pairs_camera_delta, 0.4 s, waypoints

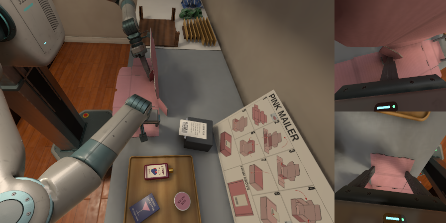R -111 59 740, -8 27 96, -100 2 -9, 111. L -102 -208 921, 32 84 44, -9 49 -87, 0. Base. Camera 660, 6 -58 -81

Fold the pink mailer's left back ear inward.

R: position x=-2 y=+9 z=+13 rotation rx=-0.1 ry=+0.7 rz=+0.9 | L: position x=+1 y=+14 z=-10 rotation rx=+2.6 ry=-0.7 rz=-0.5 | base forward=+0 left=+0 turn_left=+0.0
